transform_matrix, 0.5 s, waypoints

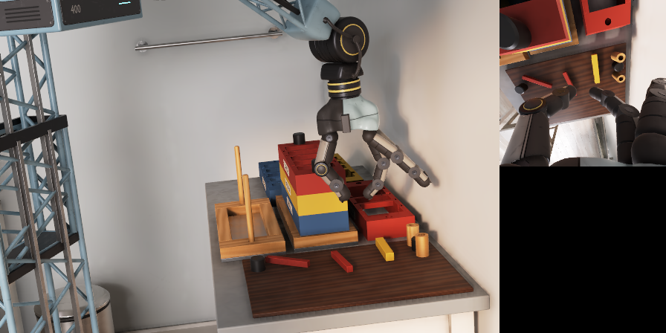R 731 -72 141, 5 0 -100, 99 16 5, 23, tips 0 -24 176, 30 120 161, 0 22 178, -30 125 157. Base. Camera 1041 -1423 537, -35 91 -24, 94 33 -9
matrix: -0.162 0.985 0.050 0.731 0.987 0.162 0.004 -0.072 -0.004 0.050 -0.999 0.141; gripper: 0.023; thumb: 0.000 -0.024 0.176; index: 0.030 0.120 0.161; middle: 0.000 0.022 0.178; ring: -0.030 0.125 0.157
base: 0.000 0.000 0.000

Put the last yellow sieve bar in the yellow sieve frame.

matrix: 0.478 0.878 0.035 0.727 0.879 -0.477 -0.019 -0.075 0.000 0.040 -0.999 0.146; gripper: 0.022; index: 0.030 0.122 0.159; ring: -0.030 0.124 0.158
